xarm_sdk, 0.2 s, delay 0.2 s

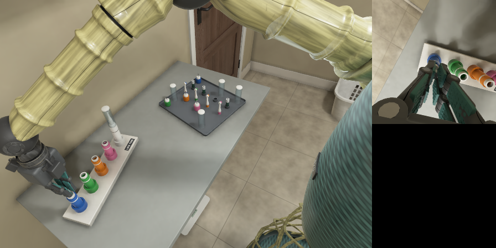R 788 259 143, 0 0 -100, 19 -98 0, 8. Base. Camera 290 367 724, 37 -59 -72, -88 -46 -7
arm.set_servo_cartesian([787.7, 259.2, 143.5, 179.8, 0.1, 11.0])
arm.set_gripper_position(58)
base.move(0.0, 0.0, 0.0)

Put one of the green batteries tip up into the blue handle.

arm.set_servo_cartesian([788.1, 259.0, 122.1, 179.8, 0.0, 11.0])
arm.set_gripper_position(0)
